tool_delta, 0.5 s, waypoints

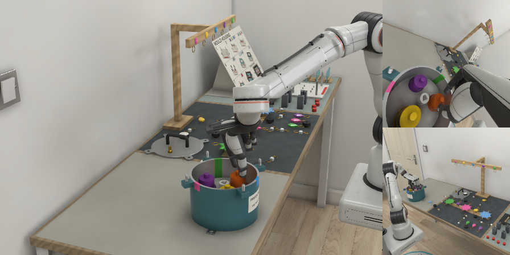R 119 658 1326, 15 99 8, -26 -4 97, 20, tips 21 38 177, 22 96 178, 9 62 105, -14 56 93, -30 57 83. Base. Camera 790, -1 37 93, 100 3 0

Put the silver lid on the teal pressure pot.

R494501467500500500499t500500499i500500500m500500500r500501501l500500501 B500500500
